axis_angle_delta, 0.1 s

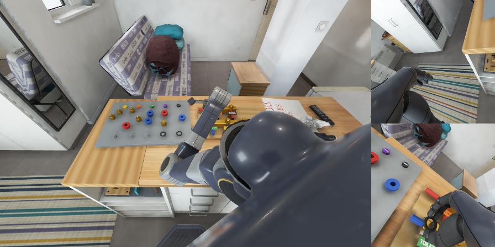R 386 -506 1020, 0 0 -100, 70 -71 0, 25, tips 15 27 124, 23 66 125, 6 67 125, -10 43 56, -22 42 51. L 422 330 1065, 0 0 -100, -100 0 0, 96, tips 15 12 123, 21 -106 124, 4 -106 125, -13 -107 122, -28 -104 102. Base. Head -45 48. Camera 89 -55 1551, 47 -47 -74, -71 -71 0

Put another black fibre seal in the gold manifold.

right position: -2.9 -4.2 0.7; rotation: -0.07 0.08 -0.99 5.0; gripper: 1.0; thumb: 0.1 1.1 -0.3; index: -0.1 -0.5 -0.1; middle: 0.0 -0.6 -0.2; ring: 0.0 0.0 0.0; little: 0.1 0.0 0.0
left position: 0.0 0.0 0.0
base: 0.0 0.0 0.0
